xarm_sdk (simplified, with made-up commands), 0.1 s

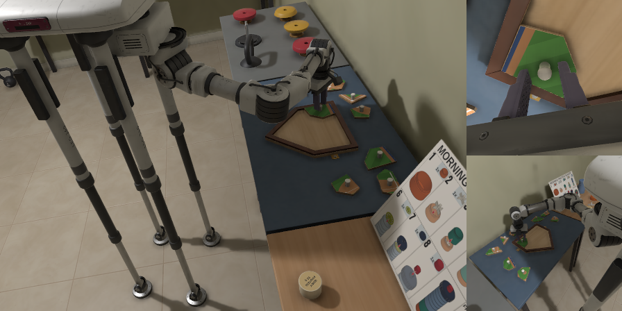R 694 196 51, 0 0 -100, -53 -85 0, 34. Base. Camera 717 -1081 929, -22 73 -65, 97 18 -14
arm.set_servo_cartesian([693.7, 196.5, 51.4, 180.0, 0.1, -31.7])
arm.set_gripper_position(266)
base.move(0.0, 0.0, 0.0)

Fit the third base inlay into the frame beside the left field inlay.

arm.set_servo_cartesian([695.4, 204.1, 67.4, 180.0, 0.1, -30.7])
base.move(-0.3, 0.0, 0.0)
